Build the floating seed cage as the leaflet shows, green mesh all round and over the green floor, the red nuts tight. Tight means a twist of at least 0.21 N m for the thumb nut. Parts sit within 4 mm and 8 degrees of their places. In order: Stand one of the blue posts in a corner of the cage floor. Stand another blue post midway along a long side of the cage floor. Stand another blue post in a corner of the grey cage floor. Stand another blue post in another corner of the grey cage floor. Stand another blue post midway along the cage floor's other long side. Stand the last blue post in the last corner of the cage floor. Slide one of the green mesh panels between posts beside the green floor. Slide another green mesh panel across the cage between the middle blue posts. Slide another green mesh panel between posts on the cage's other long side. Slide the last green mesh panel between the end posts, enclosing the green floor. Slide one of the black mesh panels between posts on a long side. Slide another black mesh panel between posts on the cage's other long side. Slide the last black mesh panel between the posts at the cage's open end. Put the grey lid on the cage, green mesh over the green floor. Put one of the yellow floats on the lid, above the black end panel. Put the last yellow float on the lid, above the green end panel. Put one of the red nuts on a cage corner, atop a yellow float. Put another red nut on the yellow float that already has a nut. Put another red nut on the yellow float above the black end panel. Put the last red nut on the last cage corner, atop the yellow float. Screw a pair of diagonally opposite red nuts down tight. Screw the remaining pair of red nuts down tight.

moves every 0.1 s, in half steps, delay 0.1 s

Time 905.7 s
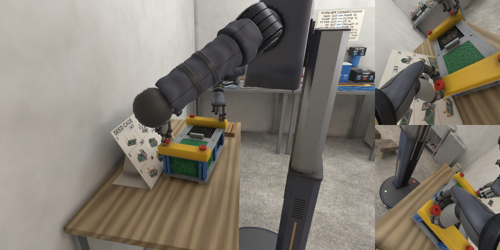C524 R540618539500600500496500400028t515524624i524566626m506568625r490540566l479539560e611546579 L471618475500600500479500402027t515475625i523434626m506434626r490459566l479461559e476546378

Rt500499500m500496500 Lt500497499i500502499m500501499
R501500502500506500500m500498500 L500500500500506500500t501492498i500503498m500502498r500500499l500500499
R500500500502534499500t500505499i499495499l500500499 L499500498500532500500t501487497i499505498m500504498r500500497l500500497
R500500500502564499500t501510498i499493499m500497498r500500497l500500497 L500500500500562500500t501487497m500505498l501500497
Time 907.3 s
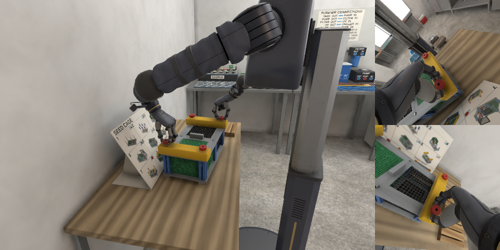C524 R540618539499600500413500549024t516526624i524565626m506566625r490541557l479541552e644566537 L471618475500600500418500557024t516473624i524434625m507435625r490458556l478459551e469543420

R501502497499610498500e420566359 L500500500499606503500
R501502497499610498500r500502499e412550435 L499500503500606500500e493462539
R499500498501576497500e433532483 L499500503498574501500
R499500498501532497500 L501500502498530501500
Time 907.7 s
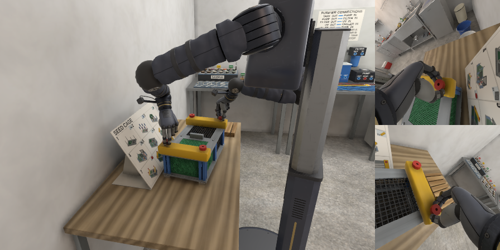C524 R541618539500600500474500596024t516527624i524565626m506566625r490543556l478541551e629581507 L471618475500600500481500598024t515473624i524434625m507434625r490458556l478459551e468537430

Rt500508498m500496499 L501500502500506500500
R499500498500500500500t500507498i499493498m500497499
Lt500491498r500499499
R499500498500496500500t500503499i499497499m500498499e504500516 L500500500500496500500t500496499i500503499m500502499r500499500
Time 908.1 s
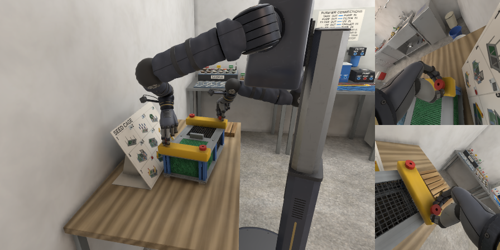C524 R540618539500600500481500598024t515526624i524565626m506566625r490543556l478541551e625583506 L471618475500600500488500599024t515473624i524434625m507434625r490458556l478459551e468536432

R499500498500494500500t501500500i500501500m500501500e508498528 L500500500500494500500t500501500i500499500m500499500r500501500
R500500500500492500500t500498500i500502500m500502500e508496525 L500500500500492500500t500502500i500498500m500498500r500501500
R500500500500488500500t500497500i500503500m500503500 L500500500500488500500t500503500i500497500m500497500
R500500500500462500500t500496500i500504500m500504500 L500500500500458500500t500504500i500496500m500497500e500504496
